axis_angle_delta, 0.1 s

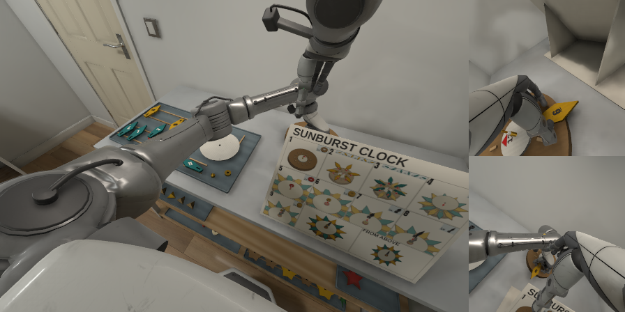R 531 54 1181, 0 0 -100, 100 0 0, 104, tips 9 -10 133, 25 112 135, 7 113 135, -11 113 131. L 684 -22 896, -12 6 -99, 15 99 4, 19, tips 16 -26 122, 18 -74 123, 7 -48 70, -11 -45 62. Base. Head 26 49. Camera 127 34 1401, 58 29 -76, 44 -90 0

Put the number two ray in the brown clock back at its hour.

right position: 0.0 0.0 0.0
left position: 0.0 0.1 1.1; gripper: 2.2; thumb: 0.0 0.1 0.0; index: -0.1 -0.3 0.0; middle: 0.0 0.0 0.7; ring: 0.0 0.1 0.6
base: 0.0 0.0 0.0
